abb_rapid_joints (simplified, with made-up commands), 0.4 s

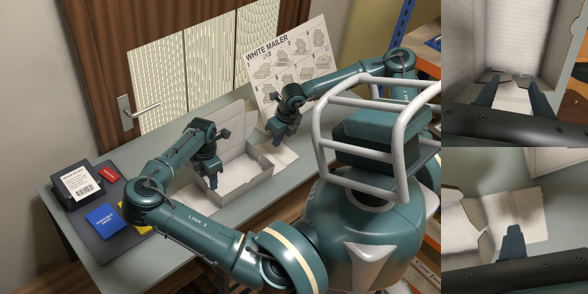R joints 114 45 -121 111 -84 64 -117, 454 -187 65, 14 6 -99, -1 -100 -6, 0. L joints 102 29 -106 96 103 -77 -32, 460 89 73, -2 -6 -100, -99 11 2, 51. Torso joints 393. Base. Camera -204 578 1059, 54 -44 -72, -62 -78 1
T_ROB_R: MoveAbsJ [113.9,45.0,-121.4,111.2,-84.3,64.4,-117.5], v10, fine, tool0;
T_ROB_R: g_MoveTo 0.0;
T_ROB_L: MoveAbsJ [102.2,29.0,-105.7,96.5,102.7,-76.6,-31.7], v10, fine, tool0;
T_ROB_L: g_MoveTo 51.2;
Set_torso [392.9];
Set_base [0.0,0.0,0.0];

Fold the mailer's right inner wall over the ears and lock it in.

T_ROB_R: MoveAbsJ [110.1,52.7,-123.9,109.7,-91.1,65.2,-123.9], v300, fine, tool0;
T_ROB_R: g_MoveTo 0.4;
T_ROB_L: MoveAbsJ [100.7,28.9,-106.7,96.4,102.0,-75.5,-31.7], v30, fine, tool0;
T_ROB_L: g_MoveTo 53.0;
Set_torso [390.9];
